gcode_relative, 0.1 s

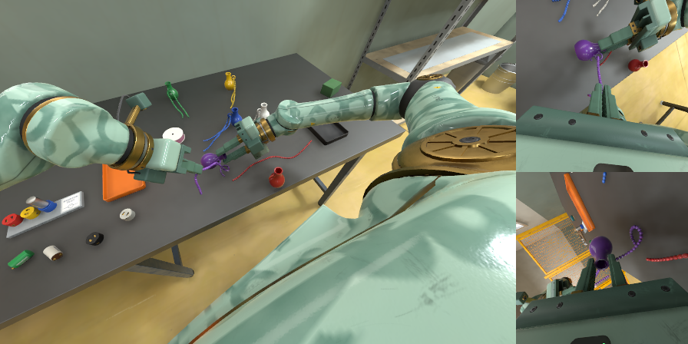R 464 -164 85, 29 88 -37, -30 -28 -91, 24. L 417 -72 156, 1 -50 -86, -79 -53 30, 3. Camera 159 -44 471, 43 -35 -83, -63 -78 0

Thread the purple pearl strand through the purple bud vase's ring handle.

T1 G91 G1 X0.1 Y0.0 Z0.0 A0.0 B0.0 C0.0 S0.0
T2 G91 G1 X-2.7 Y4.0 Z-7.7 A0.0 B0.0 C0.0 S0.0
